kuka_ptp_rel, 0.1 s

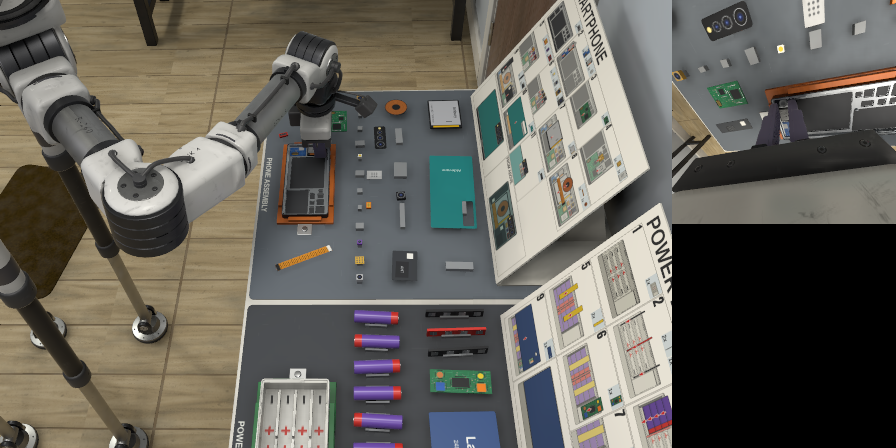R joints 59 91 -95 123 91 -77 65, 644 51 26, 0 15 -99, -2 -99 -15, 13. Torso joints 600. Base. Camera 705 -830 936, -3 61 -79, 100 0 -4

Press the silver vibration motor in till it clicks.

PTP_REL {A1 -0.88, A2 0.45, A3 0.08, A4 -0.72, A5 0.89, A6 -1.00, A7 0.15}
GRIP(25.1)
